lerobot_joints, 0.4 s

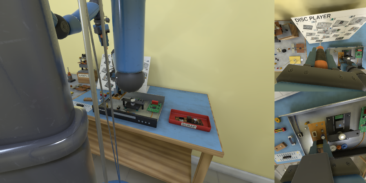R joints 1 -9 111 -1 -102 35, 378 -222 101, 0 -1 -100, -59 -81 1, 21. L joints -35 50 69 0 -105 167, 611 -160 359, 20 -14 -97, -75 -66 -6, 29. Torso joints 793. Base. Camera -338 -132 436, 87 -24 -43, -26 -96 1
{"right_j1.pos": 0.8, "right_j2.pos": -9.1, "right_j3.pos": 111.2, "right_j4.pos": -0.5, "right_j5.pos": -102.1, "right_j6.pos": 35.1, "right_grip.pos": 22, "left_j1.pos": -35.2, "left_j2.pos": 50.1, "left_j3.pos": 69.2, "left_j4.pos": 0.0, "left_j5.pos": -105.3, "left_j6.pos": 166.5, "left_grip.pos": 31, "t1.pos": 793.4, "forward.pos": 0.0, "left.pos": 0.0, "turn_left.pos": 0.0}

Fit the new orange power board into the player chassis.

{"right_j1.pos": -6.3, "right_j2.pos": -7.1, "right_j3.pos": 108.2, "right_j4.pos": 0.0, "right_j5.pos": -101.0, "right_j6.pos": 42.3, "right_grip.pos": 18, "left_j1.pos": -35.3, "left_j2.pos": 50.0, "left_j3.pos": 69.5, "left_j4.pos": 0.0, "left_j5.pos": -105.4, "left_j6.pos": 166.5, "left_grip.pos": 0, "t1.pos": 793.4, "forward.pos": 0.0, "left.pos": 0.1, "turn_left.pos": 0.0}
